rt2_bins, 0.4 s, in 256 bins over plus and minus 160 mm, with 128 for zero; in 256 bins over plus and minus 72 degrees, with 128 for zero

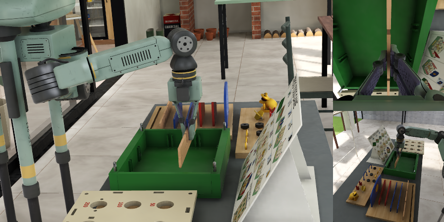R 639 -240 117, 1 0 -100, 100 0 1, 5. Base. Camera 876 -1640 611, -20 94 -29, 98 18 -7

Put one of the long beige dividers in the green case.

0 128 129 117 128 128 128 255 128 128 128
